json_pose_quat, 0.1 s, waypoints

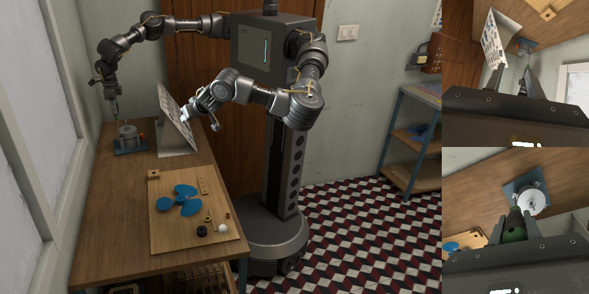R 671 -342 228, 0 0 -100, -46 -89 0, 33. L 531 114 327, 0 -78 -62, 100 0 0, 40. Base. Camera 1038 1063 842, -48 -71 -52, -82 57 -2
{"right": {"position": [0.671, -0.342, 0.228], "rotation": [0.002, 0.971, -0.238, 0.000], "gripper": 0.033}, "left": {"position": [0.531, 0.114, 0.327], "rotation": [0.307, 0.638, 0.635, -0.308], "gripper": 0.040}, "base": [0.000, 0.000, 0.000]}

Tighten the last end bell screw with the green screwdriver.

{"right": {"position": [0.671, -0.343, 0.228], "rotation": [-0.002, 0.988, 0.152, -0.001], "gripper": 0.020}, "left": {"position": [0.530, 0.114, 0.326], "rotation": [0.307, 0.639, 0.634, -0.309]}, "base": [0.000, 0.000, 0.001]}
